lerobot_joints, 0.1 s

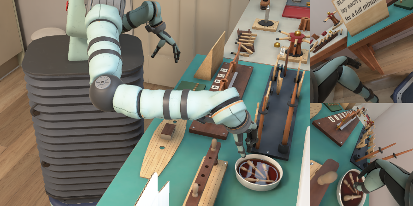R joints -1 67 25 80 119 -85 -43, 420 -591 74, 10 -15 -98, 74 67 -2, 6, tips 13 26 104, 13 52 105, 5 36 62. L joints -7 12 -21 142 43 -116 61, 292 143 -20, -23 -13 -96, -97 9 22, 81, tips 13 10 103, 18 -89 104, 3 -90 105. Torso joints 175. Base. Camera 116 -1398 764, 7 84 -54, 100 -9 -1
{"right_j1.pos": -0.5, "right_j2.pos": 67.5, "right_j3.pos": 24.6, "right_j4.pos": 80.3, "right_j5.pos": 118.7, "right_j6.pos": -84.8, "right_j7.pos": -42.9, "right_grip.pos": 7, "right_thumb_x.pos": 12.6, "right_thumb_y.pos": 26.1, "right_thumb_z.pos": 104.4, "right_index_x.pos": 13.2, "right_index_y.pos": 52.2, "right_index_z.pos": 105.2, "right_middle_x.pos": 5.1, "right_middle_y.pos": 36.5, "right_middle_z.pos": 62.3, "left_j1.pos": -7.2, "left_j2.pos": 11.6, "left_j3.pos": -20.5, "left_j4.pos": 142.2, "left_j5.pos": 42.7, "left_j6.pos": -115.7, "left_j7.pos": 60.6, "left_grip.pos": 100, "left_thumb_x.pos": 12.7, "left_thumb_y.pos": 10.3, "left_thumb_z.pos": 103.3, "left_index_x.pos": 17.8, "left_index_y.pos": -89.1, "left_index_z.pos": 104.3, "left_middle_x.pos": 3.4, "left_middle_y.pos": -89.5, "left_middle_z.pos": 105.2, "t1.pos": 174.6, "forward.pos": 0.0, "left.pos": 0.0, "turn_left.pos": 0.0}

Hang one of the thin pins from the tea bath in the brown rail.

{"right_j1.pos": -0.5, "right_j2.pos": 67.5, "right_j3.pos": 24.6, "right_j4.pos": 80.3, "right_j5.pos": 118.7, "right_j6.pos": -84.8, "right_j7.pos": -42.9, "right_grip.pos": 7, "right_thumb_x.pos": 12.8, "right_thumb_y.pos": 26.6, "right_thumb_z.pos": 104.4, "right_index_x.pos": 13.3, "right_index_y.pos": 52.1, "right_index_z.pos": 105.2, "right_middle_x.pos": 5.6, "right_middle_y.pos": 35.8, "right_middle_z.pos": 61.5, "left_j1.pos": -7.2, "left_j2.pos": 11.7, "left_j3.pos": -20.5, "left_j4.pos": 142.2, "left_j5.pos": 42.7, "left_j6.pos": -115.7, "left_j7.pos": 60.6, "left_grip.pos": 100, "left_thumb_x.pos": 12.7, "left_thumb_y.pos": 10.3, "left_thumb_z.pos": 103.3, "left_index_x.pos": 17.8, "left_index_y.pos": -89.0, "left_index_z.pos": 104.3, "left_middle_x.pos": 3.4, "left_middle_y.pos": -89.5, "left_middle_z.pos": 105.2, "t1.pos": 174.6, "forward.pos": 0.0, "left.pos": -0.1, "turn_left.pos": 0.0}
